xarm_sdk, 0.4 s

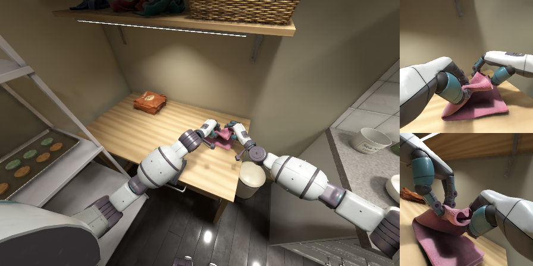R 751 -35 894, 59 51 -62, 60 23 77, 0, tips 28 50 151, 30 73 155, 5 69 152. L 699 29 908, 41 -35 -84, -88 8 -47, 0, tips 23 -51 151, 30 -72 154, 6 -70 153. Base. Head 12 48. Camera 152 16 1506, 65 14 -74, 21 -98 0
right.set_servo_cartesian([750.6, -35.4, 894.1, 129.1, -9.8, 123.1])
right.set_gripper_position(2)
right.move_thumb(27.9, 50.2, 151.3)
right.move_index(29.5, 73.1, 154.5)
right.move_middle(5.4, 68.6, 152.5)
left.set_servo_cartesian([698.8, 29.5, 908.2, -151.0, -16.1, -104.0])
left.set_gripper_position(0)
left.move_thumb(23.1, -50.7, 150.9)
left.move_index(30.3, -71.8, 154.3)
left.move_middle(6.3, -69.8, 153.0)
base.move(0.0, 0.0, 0.0)
head.move(12.0, 48.0)

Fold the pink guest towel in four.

right.set_servo_cartesian([756.1, -40.2, 889.0, 132.1, -0.7, 132.3])
right.set_gripper_position(0)
right.move_thumb(24.7, 71.0, 142.7)
right.move_index(29.1, 54.5, 147.5)
right.move_middle(5.9, 63.7, 150.1)
left.set_servo_cartesian([694.6, 23.9, 895.1, -148.1, -11.1, -104.2])
left.move_thumb(24.9, -69.7, 143.4)
left.move_index(29.3, -53.8, 147.1)
left.move_middle(6.5, -64.4, 150.7)
base.move(-0.1, 0.0, 0.0)
